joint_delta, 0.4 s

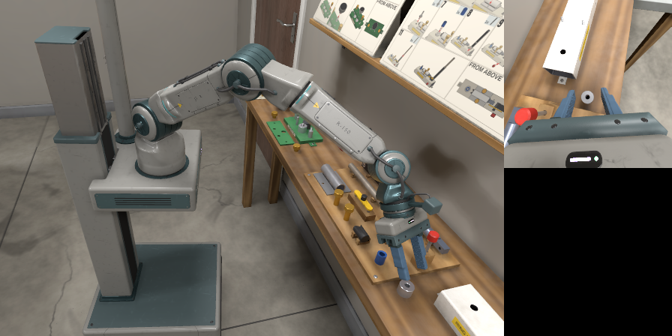R joints 40 50 13 70 -46 36 -122, 652 -467 80, 27 -52 -81, -88 -48 2, 49. Torso joints 447. Base. Camera 249 -942 679, 8 81 -58, 100 -6 6

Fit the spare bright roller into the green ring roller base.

R489510480502488485530500 B500500500
